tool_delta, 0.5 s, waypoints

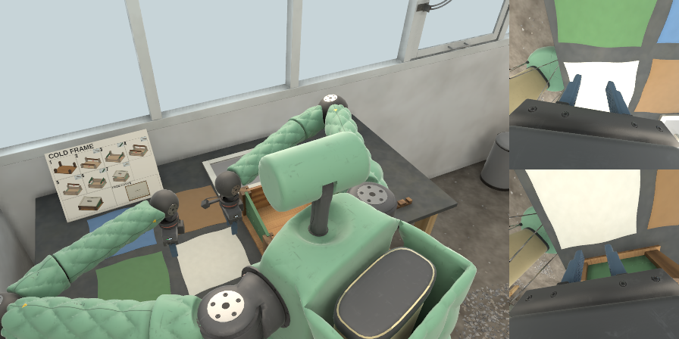R -110 1093 1003, 0 100 0, -40 1 92, 40. L -301 1071 893, 0 100 0, -15 0 99, 46. Base. Camera 1235, -2 63 77, 100 3 0

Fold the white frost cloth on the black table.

R500500594500500500500 L471533603500500471495 B500500500
